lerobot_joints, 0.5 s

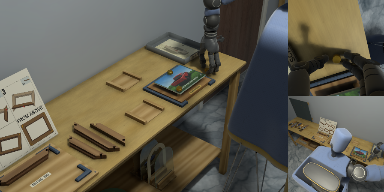R joints 105 60 -123 122 -69 -4 -9, 598 -382 22, 0 0 -100, -92 38 0, 43, tips 0 -34 176, 15 32 177, -15 31 178. Torso joints 651. Base. Camera -494 1402 1253, 53 -63 -56, -76 -65 0
{"j1.pos": 104.9, "j2.pos": 60.4, "j3.pos": -122.7, "j4.pos": 122.0, "j5.pos": -69.4, "j6.pos": -4.4, "j7.pos": -8.7, "grip.pos": 28, "thumb_x.pos": 0.0, "thumb_y.pos": -33.5, "thumb_z.pos": 176.2, "index_x.pos": 15.2, "index_y.pos": 32.0, "index_z.pos": 177.4, "middle_x.pos": -15.2, "middle_y.pos": 31.4, "middle_z.pos": 177.5, "t1.pos": 651.0, "forward.pos": 0.0, "left.pos": 0.0, "turn_left.pos": 0.0}

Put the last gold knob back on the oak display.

{"j1.pos": 104.8, "j2.pos": 60.4, "j3.pos": -122.7, "j4.pos": 122.0, "j5.pos": -69.4, "j6.pos": -4.5, "j7.pos": -8.6, "grip.pos": 8, "thumb_x.pos": 0.0, "thumb_y.pos": -15.7, "thumb_z.pos": 171.8, "index_x.pos": 15.2, "index_y.pos": 18.4, "index_z.pos": 174.9, "middle_x.pos": -15.2, "middle_y.pos": 17.4, "middle_z.pos": 175.1, "t1.pos": 650.9, "forward.pos": 0.0, "left.pos": 0.0, "turn_left.pos": 0.0}
